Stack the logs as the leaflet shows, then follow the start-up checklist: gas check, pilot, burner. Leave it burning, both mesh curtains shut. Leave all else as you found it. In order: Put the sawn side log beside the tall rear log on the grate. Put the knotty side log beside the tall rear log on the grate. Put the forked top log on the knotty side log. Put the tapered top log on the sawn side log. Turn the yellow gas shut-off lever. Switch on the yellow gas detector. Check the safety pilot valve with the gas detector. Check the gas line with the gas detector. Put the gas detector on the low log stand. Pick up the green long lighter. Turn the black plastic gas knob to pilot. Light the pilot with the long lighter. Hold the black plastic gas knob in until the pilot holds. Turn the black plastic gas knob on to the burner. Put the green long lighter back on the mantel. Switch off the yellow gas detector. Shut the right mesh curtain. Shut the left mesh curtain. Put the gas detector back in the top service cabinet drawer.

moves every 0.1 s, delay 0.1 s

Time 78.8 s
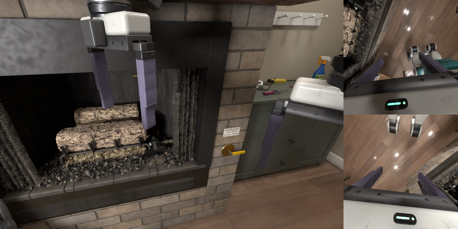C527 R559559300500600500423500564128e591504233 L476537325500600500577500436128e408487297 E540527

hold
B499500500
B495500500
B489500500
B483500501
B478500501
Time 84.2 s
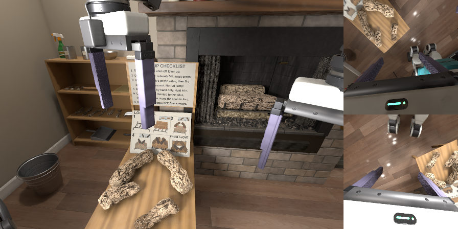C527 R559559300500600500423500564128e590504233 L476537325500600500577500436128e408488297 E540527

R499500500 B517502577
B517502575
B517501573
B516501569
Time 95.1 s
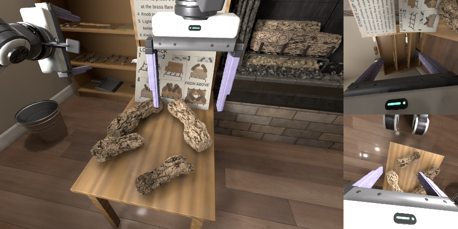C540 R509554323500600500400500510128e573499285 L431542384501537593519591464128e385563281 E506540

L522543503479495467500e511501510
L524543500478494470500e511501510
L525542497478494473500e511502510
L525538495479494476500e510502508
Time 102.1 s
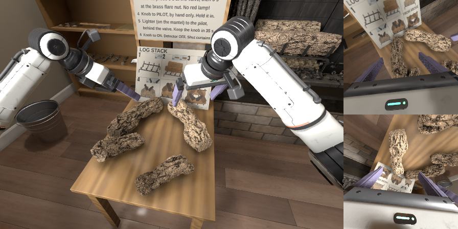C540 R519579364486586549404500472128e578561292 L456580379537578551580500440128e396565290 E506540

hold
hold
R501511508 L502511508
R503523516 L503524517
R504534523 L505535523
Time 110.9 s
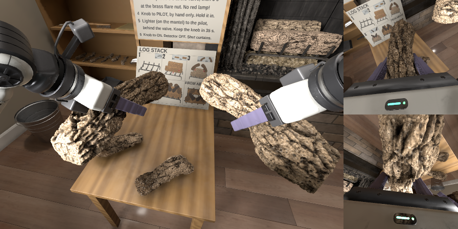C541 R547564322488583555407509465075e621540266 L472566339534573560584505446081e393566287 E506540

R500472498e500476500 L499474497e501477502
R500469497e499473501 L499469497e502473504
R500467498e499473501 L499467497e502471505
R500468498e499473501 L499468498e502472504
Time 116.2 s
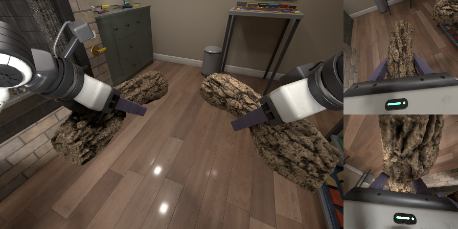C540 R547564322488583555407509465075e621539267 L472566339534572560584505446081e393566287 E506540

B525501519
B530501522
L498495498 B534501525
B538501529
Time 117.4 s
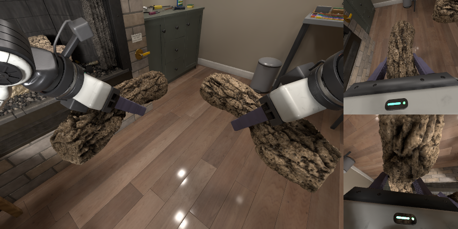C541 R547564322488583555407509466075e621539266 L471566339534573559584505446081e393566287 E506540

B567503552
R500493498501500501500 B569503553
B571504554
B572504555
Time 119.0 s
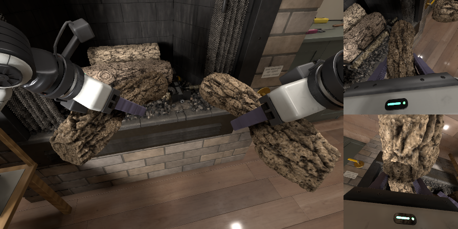C541 R547564322488583555407509465075e621539266 L471566339533573560584506446081e393566287 E506540

B557502543
B554502540
B550502538
B545501535
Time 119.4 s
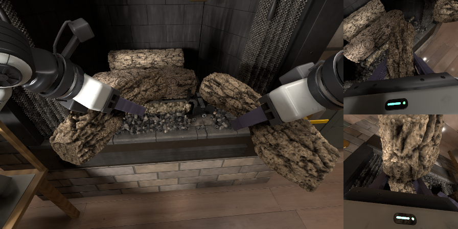C541 R547564322488583555407509465075e620539271 L471566339533573560584506446081e392566288 E506540

B541501532
L500494497 B537501529
B533501525
B529500521
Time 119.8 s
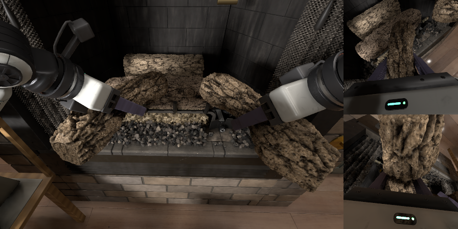C541 R547564322488583555407509465075e621539266 L471566339533573560584506446081e393566287 E506540

B524500518
R501493497 L500494497 B519500515
R501493496 B514500511
L500494497499500500500 B509500507
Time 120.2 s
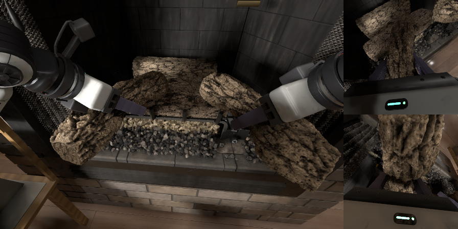C541 R547564322488583555407509465075e621539266 L471566339533573560584506446081e393566287 E506540

hold
hold
hold
hold
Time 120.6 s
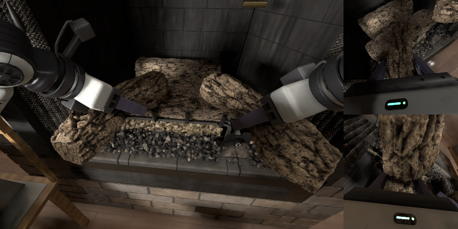C541 R547564322488582555407509466075e621539266 L472566339534573560584506446081e393566287 E506540

L499495498498500500500
hold
hold
hold
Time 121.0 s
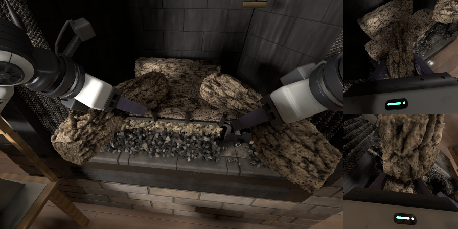C541 R547564322488582555407509466075e621539266 L472566339534573559584505446081e393566287 E506540

R494496503503497504500 L502492511502501500500
R487498510506494508500 L505489526504503499500
R482499516508492510500 L507487538506504498500
R477496521509492512500 L507485544508504498500
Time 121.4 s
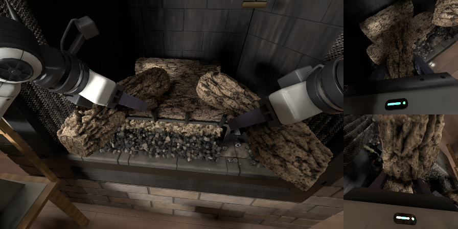C541 R544565324480579558408506461075e623542264 L473565345536571561582507444081e394566288 E506540

R474489530510497513500 L506483547509503499500
R475482540510503512500 L505482548509501499500
R481478547508507508500 L504481548509499500500
R489477550505509503500 L503480548508498500500
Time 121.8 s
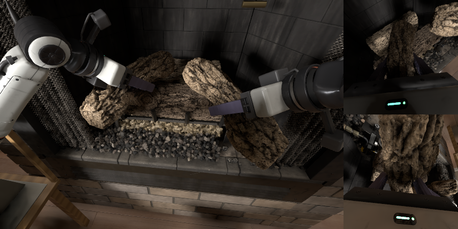C541 R534564338466566567410496458075e620549266 L476561366541561568580512441081e399567290 E506540

R497478552503509500500 L504479547506497500500
R501480552502507499500e473488526 L504478547505496501500
R505484552501504497500e478488520 L506478546503495501500
R506487551501501497500e476488519 L505480545501495501500
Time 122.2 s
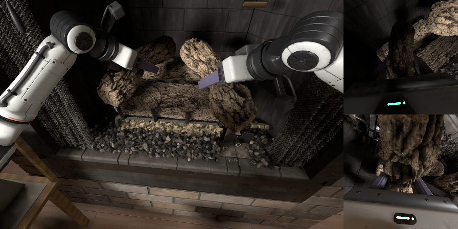C541 R532560362475564572405497469075e608547279 L478556389537555575582519446081e408563297 E506540

R508490551501498497500e478489516 L502489542495495499500
R508491550501496497500e475491516 L497500538490496497500
R509493549501496496500e472490516 L494511528489498495500
R507494546501496497500e468487517 L492515518491500495500
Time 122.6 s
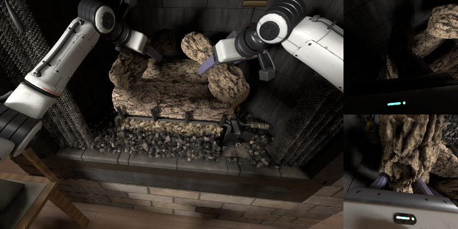C541 R535560386477568570406503466075e597543287 L478557409532561573586514451081e422554305 E506540

R504498537501497498500e470490514 L494513510494501497500
R500501526501498499500e476491510 L499505506497500498500
R498501514 L503499502
R498499509501500500500 L503501502498500500500
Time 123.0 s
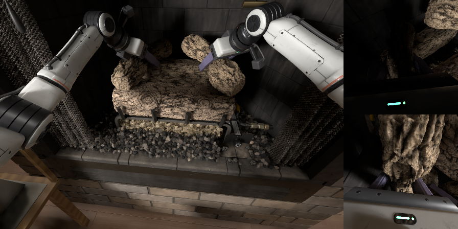C541 R538565404477570567408507462076e584540293 L476566417535565567586505450081e427551306 E506540

R497499507 L502502500
R496501506
R498499503
hold
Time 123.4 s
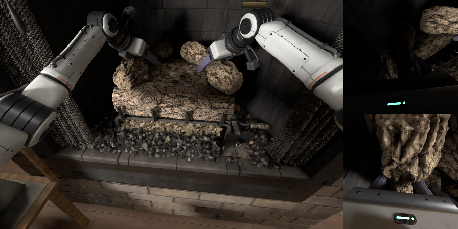C540 R537568408479571567408508462076e579540295 L476566419534565568587507450081e429551307 E506540

hold
R500495498500500501500 L499495498499500500500
hold
hold
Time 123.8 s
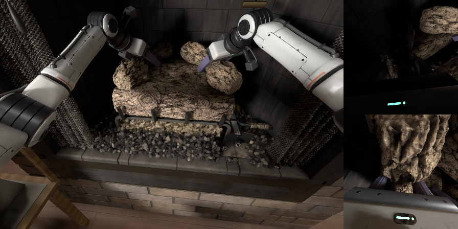C541 R537568407480571568407509463075e579539294 L476566418533565568587508450081e428551307 E506540

L499495499
R500494497500500500500 L499494497499500501500
hold
hold
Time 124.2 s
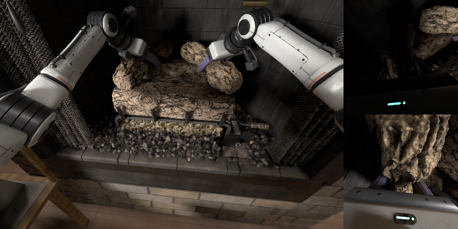C541 R537568407480571568408510463075e579539294 L476566418533565568586508450081e428551307 E506540

R500493498
R500497499501500501540 L500498499500500499537
R500498499501500501540
R500498499500500500540
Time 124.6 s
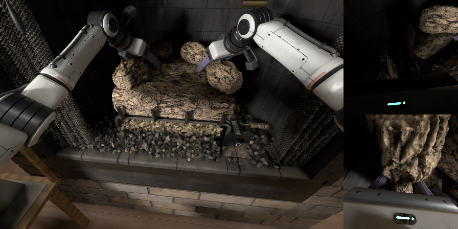C541 R537568407480571568408509463075e579540294 L476566418533565569586508450081e428551307 E506540

R501503498499500500530
hold
hold
R500500500500500500500 L500501499500500499500
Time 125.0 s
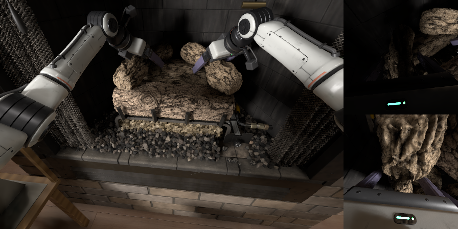C540 R537567408480570568408509463118e579540295 L476566419534564569586508450118e428551307 E506540

R499493504504499503500 L501495501502501496500
R498487508507498504500 L502491503504501494500
R499484507508499503500 L502485504507500495500
R499481505509500503500 L501481503508500496500
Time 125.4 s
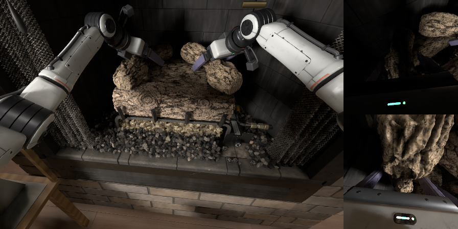C540 R537565409476566571408508462118e580540294 L477564419537561570586505450118e427552307 E506540

R500481504509500503500 L500479503508500496500
R500481504509500503500 L501479502508500496500
R501480502510500503500 L502478496509500497500
R503480497511501503500 L502477486510499500500
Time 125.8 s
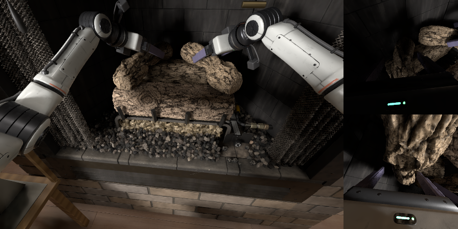C540 R537556411474555579407509463118e585542293 L477555420541549577587506451118e424555306 E506540

R505483489513502502500 L503482471510498504500
R507486481515502502500 L504491458508497508500
R510490472516503502500 L504497452506496510500
R512493464517504502500 L504500450505495510500
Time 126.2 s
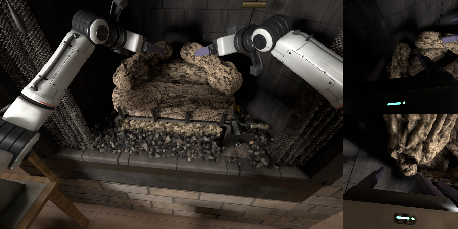C540 R539549407474537589406513468118e596548288 L478548408536540584587517455118e416562302 E506540

R511495458516505503500 L502504449504494508500
R511497454515506505500e523535469 L500509450502494507500
R511501452512508507500e517533470 L497513451501493506500
R511506451508510509500 L496518452500492504500
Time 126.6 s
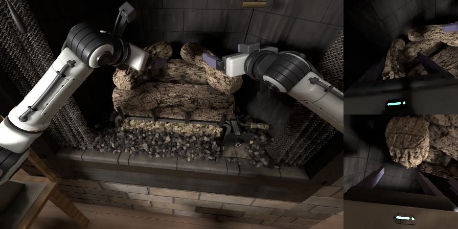C540 R545547386482511598403514480118e610567271 L479549383522537590588532465118e410570296 E506540

R510513451503510510500 L493524454497491501500e497513492
R509521453498510510500 L491530457495491499500e498514491
R508529457493510509500 L489535461493491497500e498516489
R507535460488509509500 L487540465491491495500
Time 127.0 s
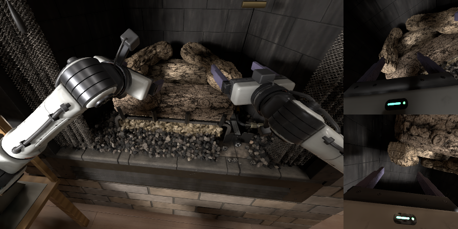C540 R548552367493506600400502493118e612575263 L477558366512539591591532474118e408575293 E506540

R507540464485507507500 L485544469490491494500
R507543468483506505500 L484547472489492494500
R508545471481505504500e503504492 L483548475487493493500
R508546472481503503500e505501491 L483549477487494493500
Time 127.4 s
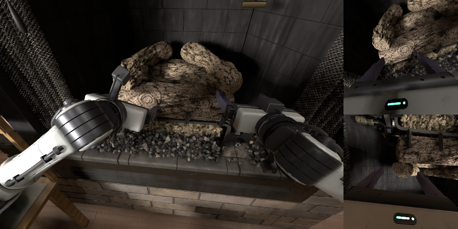C540 R551568351502525597401490505118e612581257 L470577351505551586596521482118e405584284 E506540

R509548473481502501500e506501489 L484549479487495494500
R509548474481501500500e507500488 L484549480486496494500
R510548475481500499500 L484548481487496495500
R511548476481499498500 L485545483488497496500
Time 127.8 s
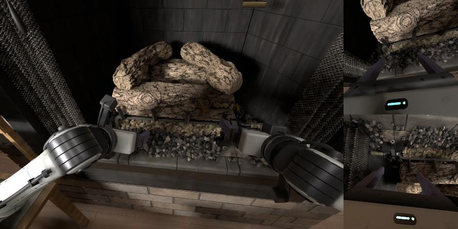C540 R555588339505551586401490511118e616581252 L463598342505566575599507487118e398591272 E506540

R512547477482499497500 L488535486490498497500
R512543478483498496500 L491524490492499497500
R510535482487498497500 L496513495
R507524488491499498500
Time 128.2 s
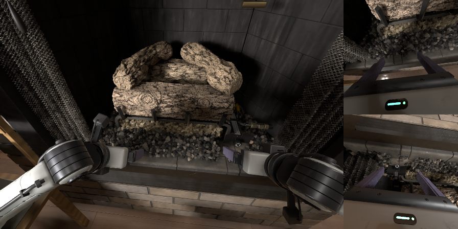C540 R560608328506571570401497511118e619581246 L458614336506577564599500490118e392592262 E506540

R503513494495500499500 L500500500
hold
hold
hold
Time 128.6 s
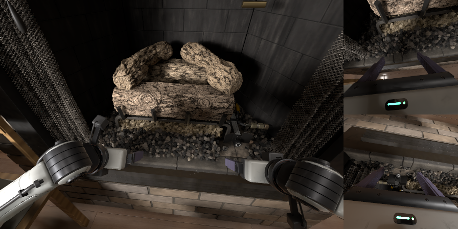C540 R562615325507577563401500510118e620581244 L457615335507577563599500490118e391592261 E506540

hold
hold
R500502501
R500503501
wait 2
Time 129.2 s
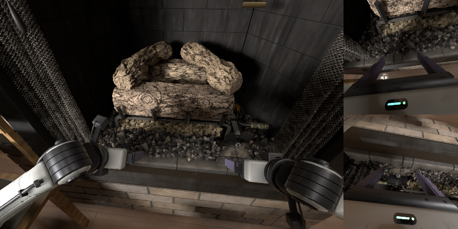C540 R562616325507577564401500510118e620581244 L457615335507577563599500490118e391592261 E506540

hold
B498500498
B494500495
B489500491
B484500487
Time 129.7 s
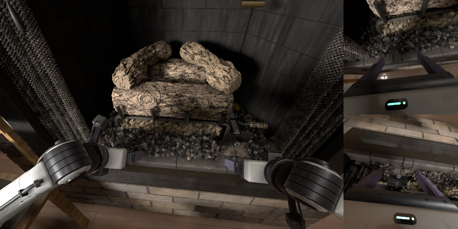C540 R562616325507577563401500510118e620581244 L457615335507577563599500490118e391592261 E506540

B478500483
B473501479
R501500499 B469501475
B464501471
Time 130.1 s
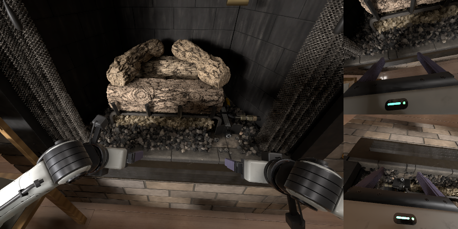C540 R562616325507577564401500510118e620581244 L457615335507577563599500490118e391592261 E506540

L501500500 B460501468
B456501465
B452502462
L500499500 B448502458
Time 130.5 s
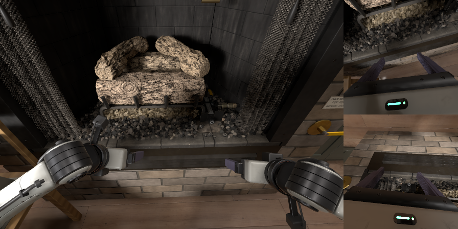C540 R562616325506577564401500510118e620581244 L458615335507577563599500490118e392592261 E506540

B444502455
R501500500 B441502453
B439503451
L500500500 B436504448
